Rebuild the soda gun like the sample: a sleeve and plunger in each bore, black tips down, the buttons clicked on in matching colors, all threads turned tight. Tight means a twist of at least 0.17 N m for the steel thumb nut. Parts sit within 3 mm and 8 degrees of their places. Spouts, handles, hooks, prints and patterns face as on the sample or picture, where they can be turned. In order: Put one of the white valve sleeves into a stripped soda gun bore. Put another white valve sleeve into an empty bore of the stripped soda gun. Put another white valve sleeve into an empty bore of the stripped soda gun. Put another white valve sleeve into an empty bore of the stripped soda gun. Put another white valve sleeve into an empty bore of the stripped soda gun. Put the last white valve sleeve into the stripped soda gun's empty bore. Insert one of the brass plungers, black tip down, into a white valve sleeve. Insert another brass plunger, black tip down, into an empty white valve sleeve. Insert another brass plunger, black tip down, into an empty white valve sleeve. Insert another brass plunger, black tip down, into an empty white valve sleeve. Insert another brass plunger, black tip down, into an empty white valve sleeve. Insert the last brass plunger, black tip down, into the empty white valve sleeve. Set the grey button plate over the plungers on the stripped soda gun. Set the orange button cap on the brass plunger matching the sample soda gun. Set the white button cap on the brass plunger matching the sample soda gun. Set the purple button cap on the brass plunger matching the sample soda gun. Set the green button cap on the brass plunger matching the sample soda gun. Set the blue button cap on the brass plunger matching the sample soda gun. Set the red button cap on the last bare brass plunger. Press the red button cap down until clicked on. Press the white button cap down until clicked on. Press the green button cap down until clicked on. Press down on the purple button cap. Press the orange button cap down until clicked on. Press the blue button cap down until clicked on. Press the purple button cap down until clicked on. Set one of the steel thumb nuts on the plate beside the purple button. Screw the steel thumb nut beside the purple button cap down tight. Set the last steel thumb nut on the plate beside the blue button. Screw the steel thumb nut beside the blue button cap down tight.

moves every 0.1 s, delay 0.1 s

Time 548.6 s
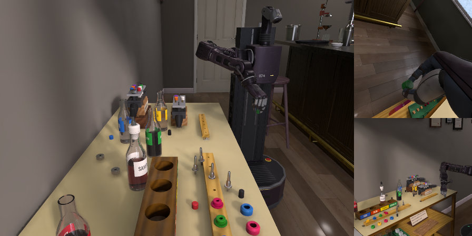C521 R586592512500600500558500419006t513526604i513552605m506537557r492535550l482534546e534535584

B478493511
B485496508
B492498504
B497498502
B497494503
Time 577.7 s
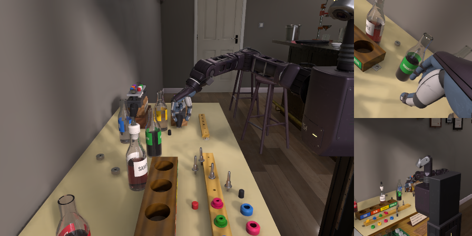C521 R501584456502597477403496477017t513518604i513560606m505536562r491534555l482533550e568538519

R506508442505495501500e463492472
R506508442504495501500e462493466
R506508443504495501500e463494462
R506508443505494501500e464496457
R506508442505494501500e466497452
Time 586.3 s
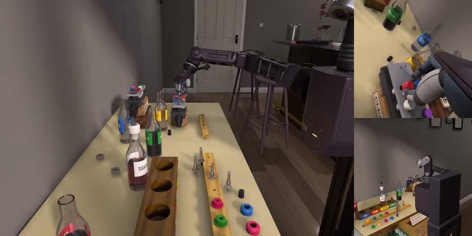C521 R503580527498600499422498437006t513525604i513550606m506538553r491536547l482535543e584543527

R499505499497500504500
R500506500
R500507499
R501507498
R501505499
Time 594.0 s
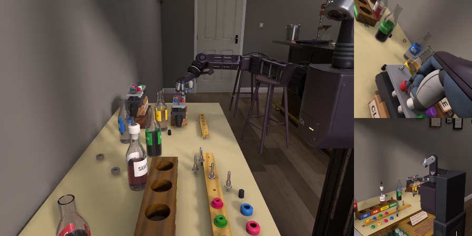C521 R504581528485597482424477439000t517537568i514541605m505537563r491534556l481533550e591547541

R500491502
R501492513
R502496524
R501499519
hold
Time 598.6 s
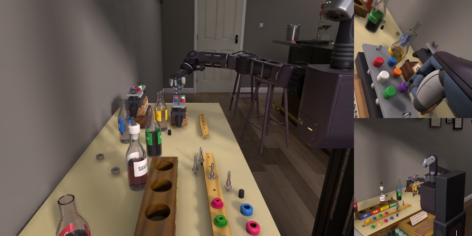C521 R495581543486597482424478439000t517537568i515539604m505537563r491534556l481533550e575546535

R501514500
R500515500
R499509501i500502501
R499501501i500502501
R499496500
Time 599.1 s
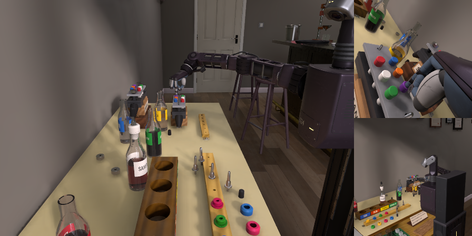C521 R496581543485597482424477439000t517537568i515540605m505537563r491534556l481533550e575546535

R500492496e501493501
R502492483i499500500e511493505
R504495473i500499500
R503499479
hold
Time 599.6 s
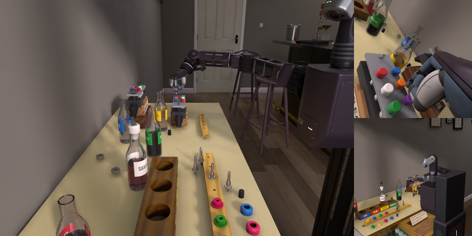C521 R496579536486597482424478439000t517537568i515540605m505537563r491534556l481533550e580544537

R500500498
hold
hold
R501501499
R500505499
R499511500
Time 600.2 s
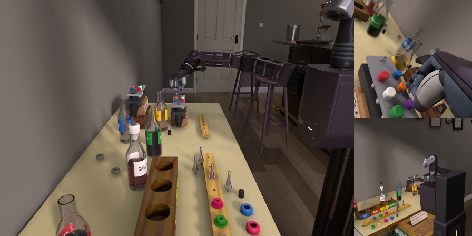C521 R496580536486597482424478439000t517537568i515540605m505537563r491534556l481533550e580545538

R499516500
R500519500
R500521501
R499511501
R499501501i499503501
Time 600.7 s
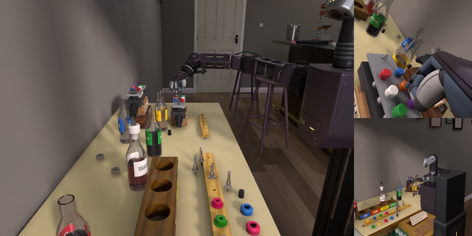C521 R496581536484597481424476440000t517537568i515539604m505537563r491534556l481533550e580546537

R500495499
R501491495
R501491482
R499495472i500499500
R499498478
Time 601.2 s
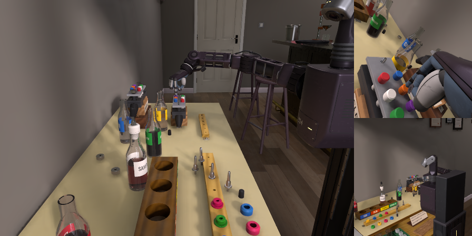C521 R496579532486597482424478439000t517537568i514541605m505537563r491534556l481533550e582545538

hold
hold
hold
R500503498
R499507498
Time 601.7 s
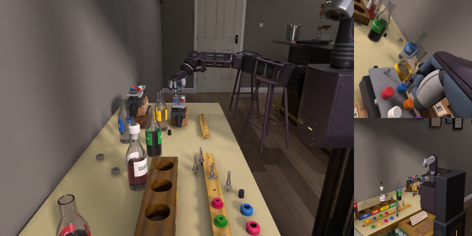C521 R495579528486597482424478439000t517537568i514540605m505537563r491534556l481533550e582545538

R499512498
R501516499e500501500
R502519500
R501521500
R500512501
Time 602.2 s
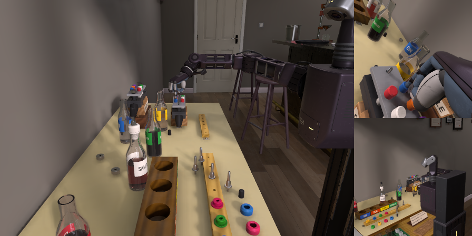C521 R495581527484597481424476440000t517537568i514540605m505537563r491534556l481533550e582545538

R499501501
R498495500
R499491502
R502491513
R503495527
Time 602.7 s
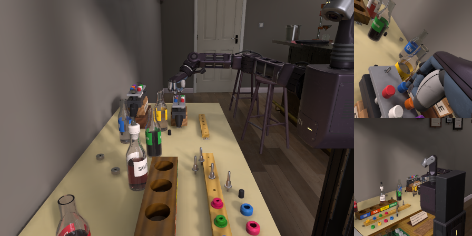C521 R495579529486597482424478439000t517537568i514540605m505537563r491534556l481533550e581544538

R503499535
R502500534
R501500520
R501500507501500500500
R501499500
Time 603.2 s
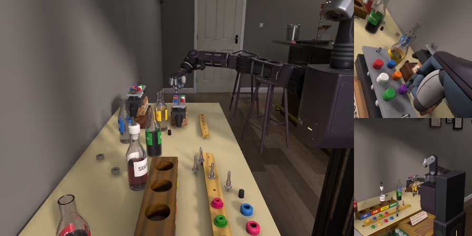C521 R496579544486597482424478439000t517537568i514540605m505537563r491534556l481533550e575545535

hold
R501500498
R500503498
R500506498
R501511498
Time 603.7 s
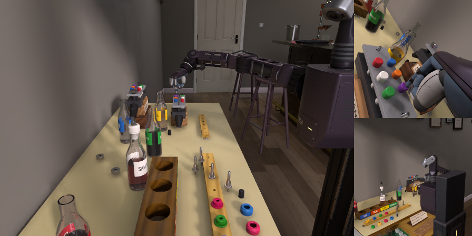C521 R496580544486597482424478439000t517537568i514540605m505537563r491534556l481533550e575545535

R502516499
R502519500
R500521501
R499511501
R499501501
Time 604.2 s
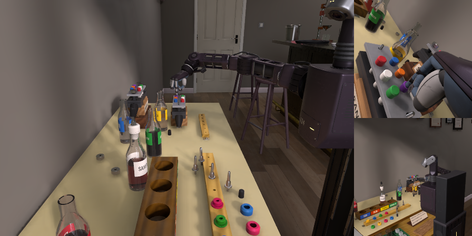C521 R496581543484597482424476440000t517537568i514540605m505537563r491534556l481533550e576546536

R498495500e498492499
R499491499
R500491498
hold
hold
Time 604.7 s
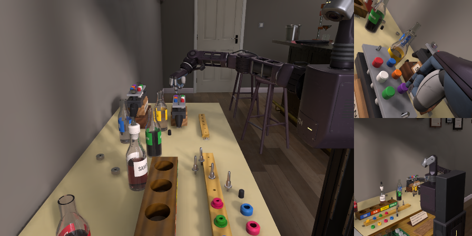C521 R496579544486597482424478439000t517537568i514540605m505537563r491534556l481533550e575544535

R501499499
hold
R501497499
R501496499
R500496498
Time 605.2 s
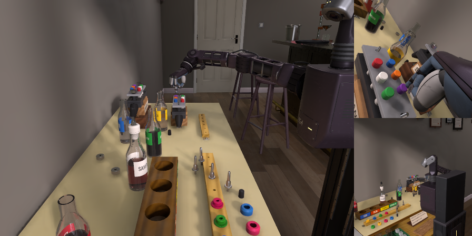C521 R496578544486597482424478439000t517537568i514540605m505537563r491534556l481533550e575544535

hold
hold
R501500499
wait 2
Rt500500501i500502500
Rt499499514i499514503m500501509
Rt497484532i501529504m499512529
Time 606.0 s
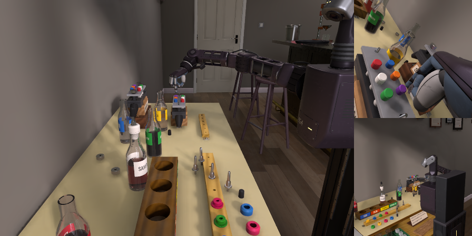C521 R496578544486597482424478439000t517537572i514544606m505536565r491534556l481533550e575544535

Rt496464533i502540500m499537539l501500500
Rt497456520i505533497m501548530
Ri505521496m501534513
Rm501521502
Rt499494499
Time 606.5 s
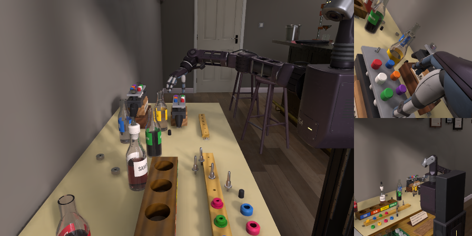C521 R496578544486597482424478439081t513492604i519588605m505584606r491534556l482533550e575544535

hold
hold
R504477505502506497500t500515501i500488501m500489500
R507456512503511494500t500517502
R508451513504512494500t500515501i500489500m500489500
